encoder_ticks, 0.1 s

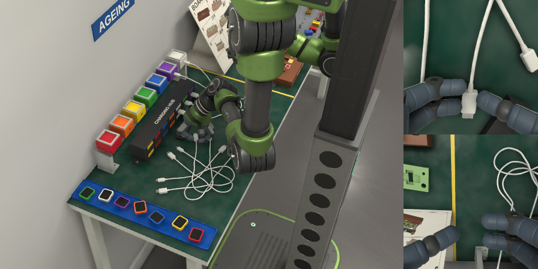R joints 0 -23 131 -39 -95 -105, 336 -289 158, 8 1 -100, -15 99 0, 22, tips 0 -20 130, 12 19 131, -12 19 130. L joints -52 -10 94 -44 -80 -91, 343 24 0, 6 4 -100, 86 51 7, 11, tips 0 14 129, 12 -13 130, -12 -15 130. Torso joints 777. Base. Camera -217 1102 1292, 31 -62 -72, -90 -44 0
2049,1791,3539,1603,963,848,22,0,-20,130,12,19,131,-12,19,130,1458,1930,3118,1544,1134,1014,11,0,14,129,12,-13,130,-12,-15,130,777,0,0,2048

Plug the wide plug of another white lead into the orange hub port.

2049,1791,3539,1603,963,848,22,0,-21,129,12,20,131,-12,19,130,1458,1930,3116,1543,1134,1015,0,0,12,128,12,-11,129,-12,-13,130,777,0,0,2048
